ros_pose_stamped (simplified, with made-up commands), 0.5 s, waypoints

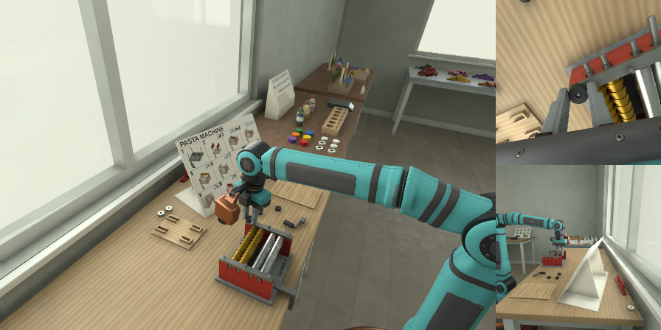R 615 -70 111, 1 0 -100, -97 23 -1, 25. Base. Camera 358 576 740, 34 -78 -53, -90 -43 6
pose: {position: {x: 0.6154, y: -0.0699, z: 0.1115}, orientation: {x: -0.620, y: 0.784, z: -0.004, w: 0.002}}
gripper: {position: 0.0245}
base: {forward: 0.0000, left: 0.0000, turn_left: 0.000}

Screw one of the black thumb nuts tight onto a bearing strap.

pose: {position: {x: 0.6149, y: -0.0701, z: 0.1113}, orientation: {x: -0.272, y: 0.962, z: -0.004, w: 0.005}}
gripper: {position: 0.0000}
